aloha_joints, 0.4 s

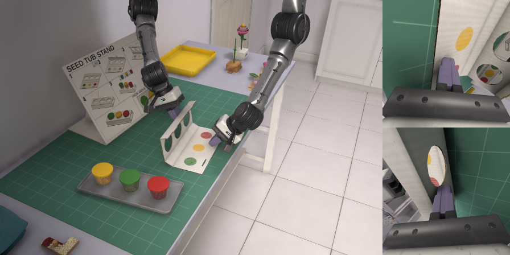R joints -7 13 -25 84 36 -58 23, 312 -111 82, 9 46 -88, -16 -87 -47, 0. L joints 12 3 -35 44 64 -52 -16, 336 25 16, -12 -64 -76, -13 -75 65, 0. Torso joints 627. Base. Camera 1368 145 784, -81 -16 -57, -20 98 1
[0.205, 0.055, -0.617, 0.761, 1.113, -0.911, -0.281, 0.00, -0.128, 0.234, -0.437, 1.469, 0.631, -1.017, 0.396, 0.00, 0.627, 0.000, 0.000, 0.000]

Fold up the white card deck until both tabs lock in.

[0.213, 0.043, -0.615, 0.725, 1.115, -0.894, -0.301, 0.01, -0.112, 0.272, -0.419, 1.300, 0.760, -0.906, 0.237, 0.00, 0.627, 0.000, 0.000, 0.000]
